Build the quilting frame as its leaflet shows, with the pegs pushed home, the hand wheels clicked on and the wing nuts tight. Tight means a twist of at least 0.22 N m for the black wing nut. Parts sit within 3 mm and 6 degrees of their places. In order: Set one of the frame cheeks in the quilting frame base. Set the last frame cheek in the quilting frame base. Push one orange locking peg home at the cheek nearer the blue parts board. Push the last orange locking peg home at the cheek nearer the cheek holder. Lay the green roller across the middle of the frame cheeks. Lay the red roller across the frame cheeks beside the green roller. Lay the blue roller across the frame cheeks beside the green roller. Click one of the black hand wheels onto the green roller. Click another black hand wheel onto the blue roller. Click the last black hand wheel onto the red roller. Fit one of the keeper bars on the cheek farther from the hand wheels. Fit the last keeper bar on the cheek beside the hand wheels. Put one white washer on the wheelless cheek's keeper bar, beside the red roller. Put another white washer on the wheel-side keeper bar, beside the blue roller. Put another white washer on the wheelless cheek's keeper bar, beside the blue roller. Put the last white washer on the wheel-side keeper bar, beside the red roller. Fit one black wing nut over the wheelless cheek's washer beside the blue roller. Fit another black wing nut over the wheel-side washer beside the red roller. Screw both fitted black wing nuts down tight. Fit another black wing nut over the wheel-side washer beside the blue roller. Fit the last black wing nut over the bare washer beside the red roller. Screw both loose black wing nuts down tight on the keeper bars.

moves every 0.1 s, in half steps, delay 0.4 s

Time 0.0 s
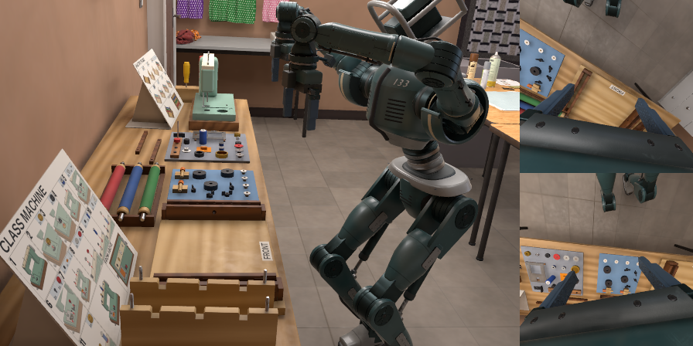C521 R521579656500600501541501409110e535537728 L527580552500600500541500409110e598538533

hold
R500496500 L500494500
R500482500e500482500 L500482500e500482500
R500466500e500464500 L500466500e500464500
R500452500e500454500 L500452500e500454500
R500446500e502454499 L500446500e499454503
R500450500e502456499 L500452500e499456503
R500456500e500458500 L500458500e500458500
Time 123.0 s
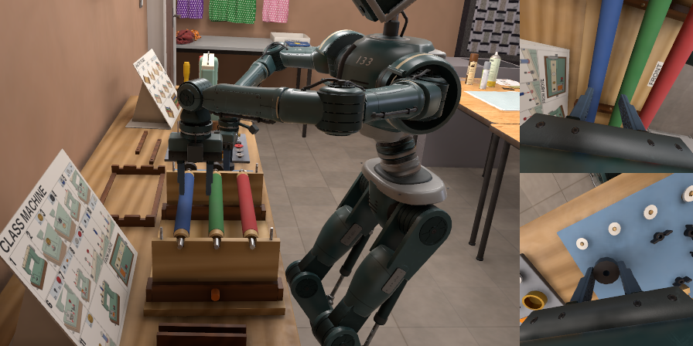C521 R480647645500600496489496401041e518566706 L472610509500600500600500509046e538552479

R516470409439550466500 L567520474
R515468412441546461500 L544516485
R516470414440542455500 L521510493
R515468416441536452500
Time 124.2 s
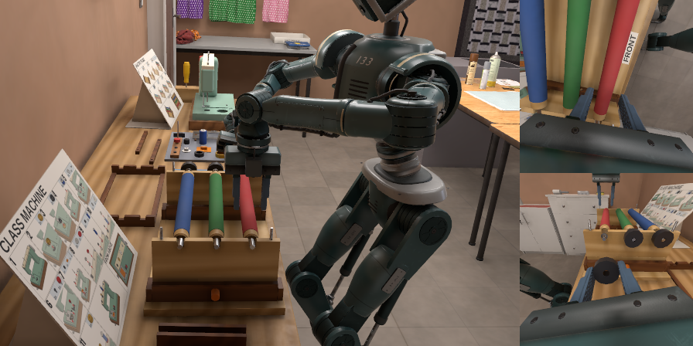C521 R490625592510521403403480486041e522581704 L500612498500600500600500509046e565552461

hold
hold
hold
hold
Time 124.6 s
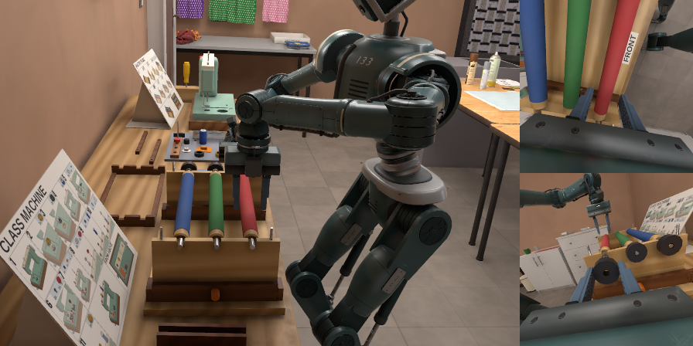C521 R492621584509499400400499491041e521592698 L500612498500600500600500509046e565552461

hold
L500510500
R501500497 L502522499502500499500
R503500488 L501536497
R507500477 L501544497
R508500470 L499548498
R507500468 L500546500
R505500472 L500538500
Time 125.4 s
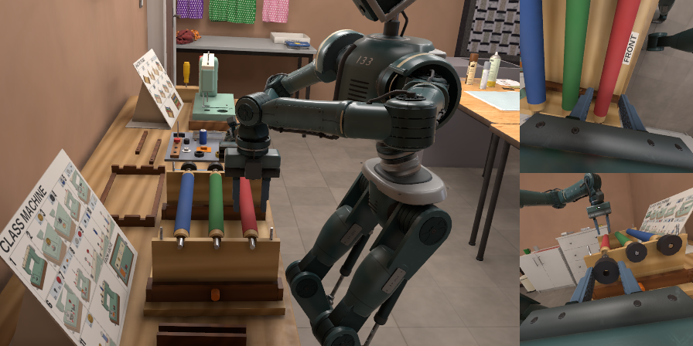C521 R492621584509499400400499491041e521592698 L500614498500600500600500509046e565553461

R502500479 L500526500
R501500488 L502514499
hold
L500500500
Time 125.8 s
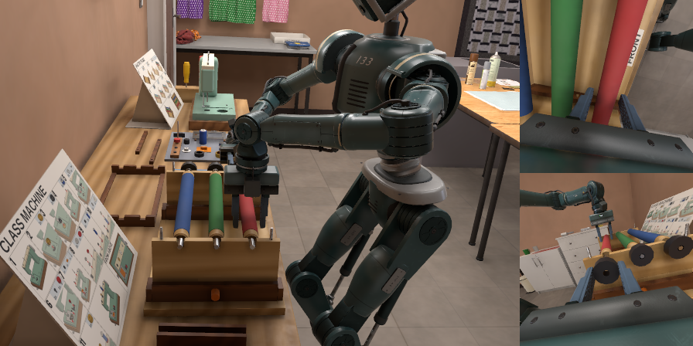C521 R493621578509499400400499491041e520594695 L500624497500600500600500509046e565556462

L500500500500500500460
L500500500500500500460
L500500500500500500460
L500500500500500500464
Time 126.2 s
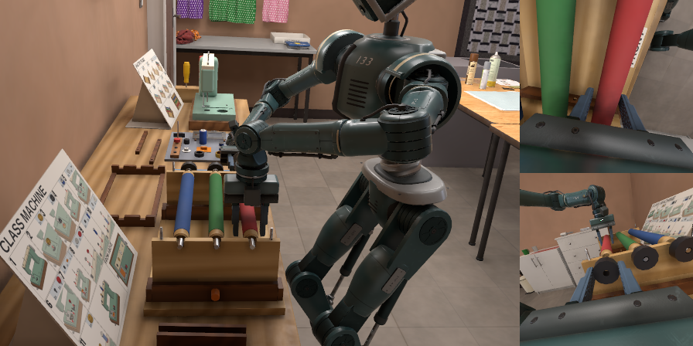C521 R493621575509499400400499491041e519595694 L500628497500600500600500509046e564558462

hold
hold
hold
R500500496
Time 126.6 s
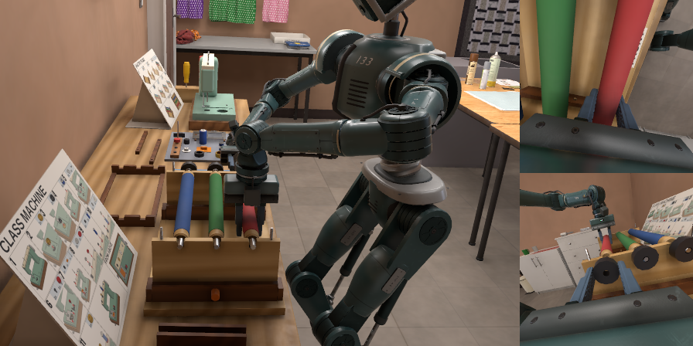C521 R493621576509499400400499491041e519595694 L500628497500600500600500509031e564558462

R500500491
R502500486
R502500486
R502500486
R501500488
R501500493
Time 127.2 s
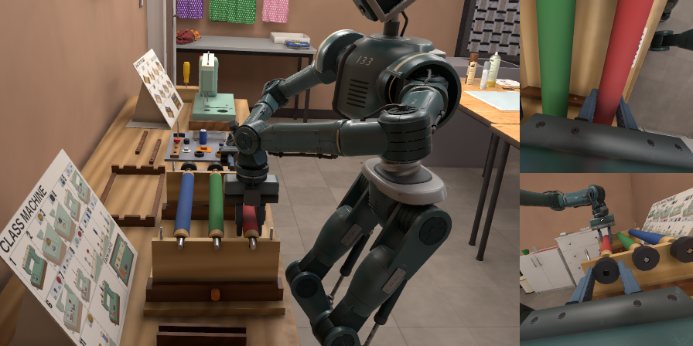C521 R493621574509499400400499491041e519596693 L500628497500600500600500509031e564558462

hold
hold
R501500497 L499500503
R501500493 L500500504
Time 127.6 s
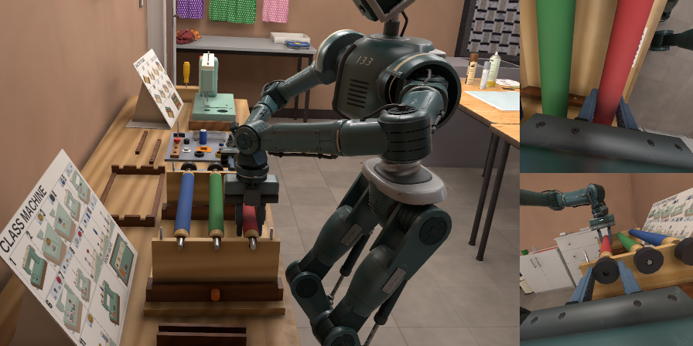C521 R494621572509499400400499491041e518597691 L500628497500600500600500509031e564558462

R503500488 L500500509
R503498483 L499500512
R503498477 L499500516
R505498472500498500500 L497500521
R506498471 L498500525
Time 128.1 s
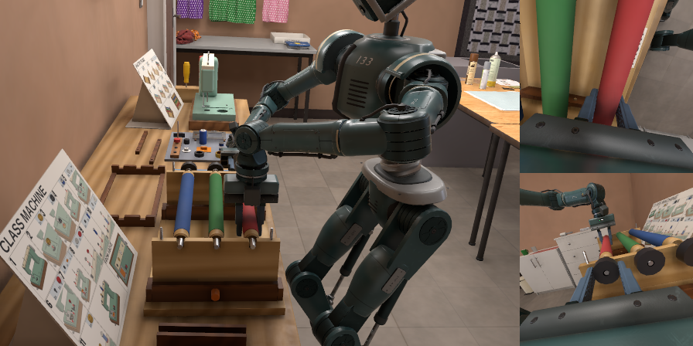C521 R494621571509499400400499491041e518597691 L500628497500600500600500509031e564558462

R506498471 L497500528
R506498471
R506498471
hold
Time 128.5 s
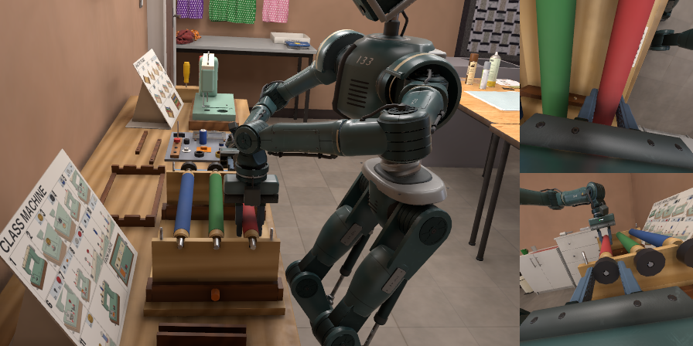C521 R493621570509499400400499491041e517597690 L500628497501600499600499510031e564558462

hold
R507498477 L497500523
R507498481 L498500521
R506498489 L500500513
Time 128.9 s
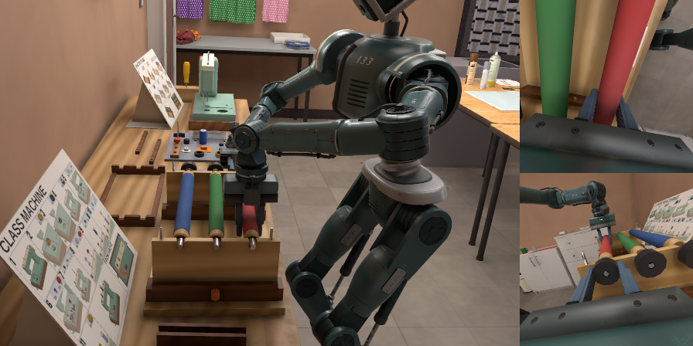C521 R493621570509499400400498491040e517598689 L500628497501600499599499510031e563558462

R505498496 L499500507
R504498498 L499500503
R503498501 L499500498
hold
hold
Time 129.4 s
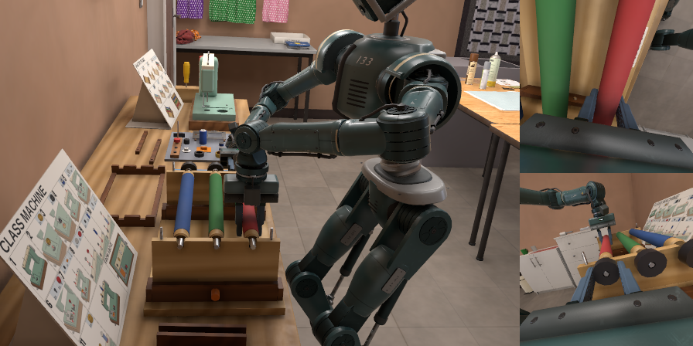C521 R494621570509499400400499491040e517598690 L500628497501600499600500510031e564558462

hold
hold
R502498499499498498510 L500500500502500499515
R502498499499498498509
R500500500500500500500
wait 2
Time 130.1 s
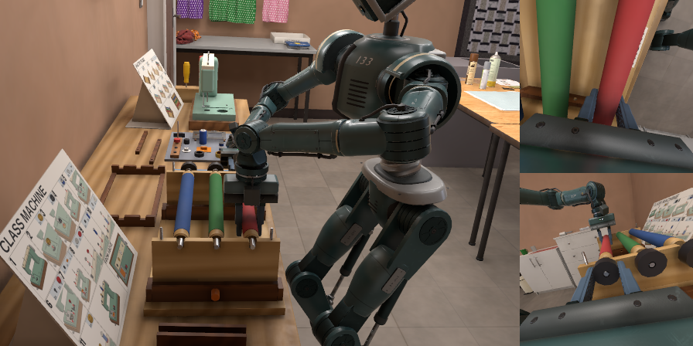C521 R494621570509499400400499491042e517598690 L500628497500600500600500509031e564558462

hold
R498500514 L500484500
R496500530 L500466500
R497500537 L500440500
R498500534e507484521 L500424500500500500486
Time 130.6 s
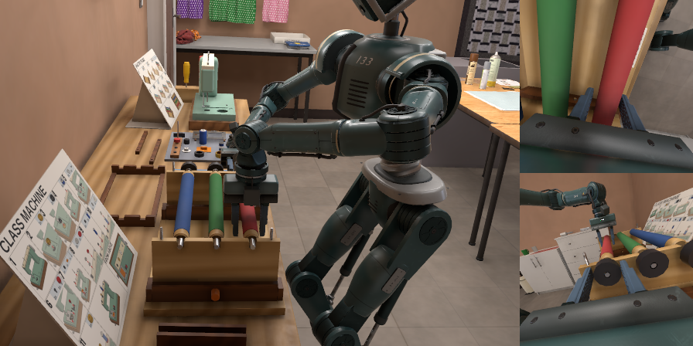C521 R494621570510499400400499490049e517598690 L500628497501600500600499509046e564558462

R498500521 L498412501
L498412501500500500500
L500430500e501472502
L500454500e501476502
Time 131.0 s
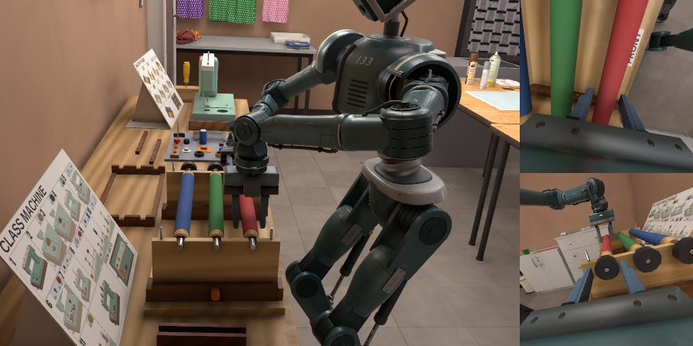C521 R494621575509499400400499491049e519596693 L500621497501600500600499510046e565556461

L500478500
hold
hold
hold
